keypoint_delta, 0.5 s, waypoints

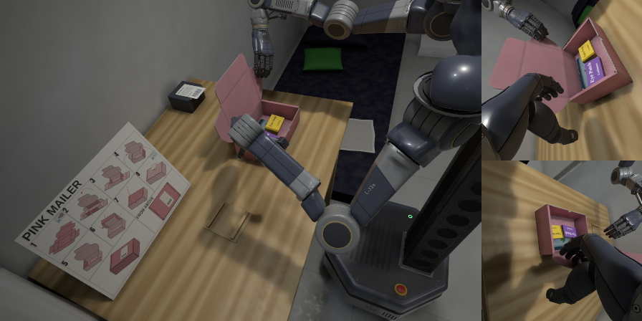R -11 662 1032, -33 94 2, 34 13 -93, 68, tips 15 5 124, 21 88 125, 4 88 125, -13 89 122, -27 91 109. L -85 678 651, -33 93 17, -20 11 -97, 74, tips 15 -2 124, 21 -92 125, 4 -91 125, -12 -92 122, -27 -92 108. Base. Camera 1613, -10 76 65, 99 14 0

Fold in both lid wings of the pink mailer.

R471499443499500494502499504t500500500i500500500m499500500r500500500l500500500 L479490462473490537530502506t500500500i500499500m500500500r500500500l500498500 B500500500
